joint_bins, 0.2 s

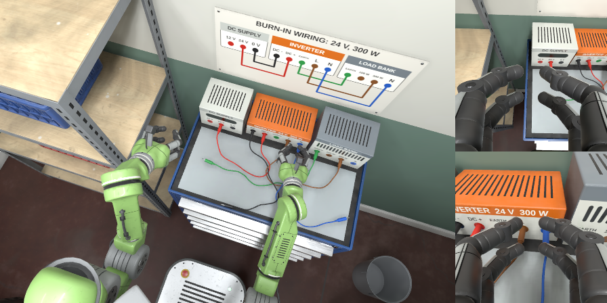R joints 2 -21 55 78 26 -57 95, 669 -185 98, 90 10 -42, 11 -99 0, 18, tips 18 -17 146, 18 17 147, -18 17 146, -18 -17 146. L joints -2 -29 93 94 51 -139 144, 506 188 314, 77 0 -64, 0 -100 0, 18, tips 18 17 146, 18 -17 146, -18 -17 146, -18 17 146. Torso joints 766. Base. Camera 210 -77 1141, 35 10 -93, 30 -95 1

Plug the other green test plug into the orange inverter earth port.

130 123 131 133 168 112 98 37 128 128 128 128 128 128 128 128 128 128 128 128 128 128 128 128 128 128 128 36 128 128 128 128 128 128 128 128 128 128 128 128 128 128 128 128
